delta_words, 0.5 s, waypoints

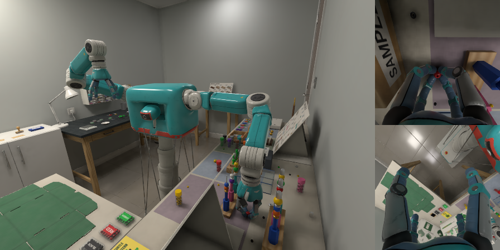R -406 98 857, 0 100 0, 85 0 -53, 126, tips 0 -73 123, 72 0 123, 0 72 123, -72 0 123. L 190 484 498, -1 100 -1, -97 -1 -25, 11, tips 0 12 123, 12 0 123, 0 -13 123, -12 0 123. Base. Camera 496, -1 29 96, 100 5 0

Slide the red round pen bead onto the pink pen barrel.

R right 0 L right 1 up 13 tipaway 0 close 11t500494497i490500495m500511494r510500494 B500500500
